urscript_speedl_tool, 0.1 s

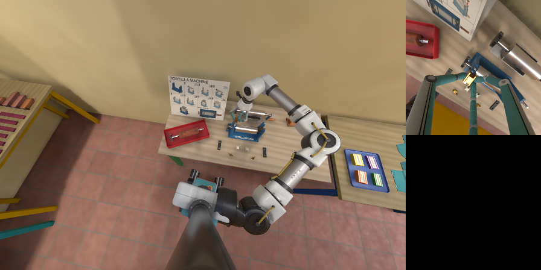R 234 815 432, -2 100 -4, 100 1 -6, 13, tips 0 -25 199, 3 5 199, -7 4 198. Base. Camera 1019, 0 93 36, 100 0 0

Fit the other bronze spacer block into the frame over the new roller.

speedl(in_tool([0.000, 0.000, 0.000, 0.00, 0.00, 0.00]), a=5)
rq_move(255)
set_thumb([0.000, 0.000, 0.000])
set_index([0.000, 0.000, 0.000])
set_middle([0.000, 0.000, 0.000])
set_base([0.000, 0.000, 0.00])
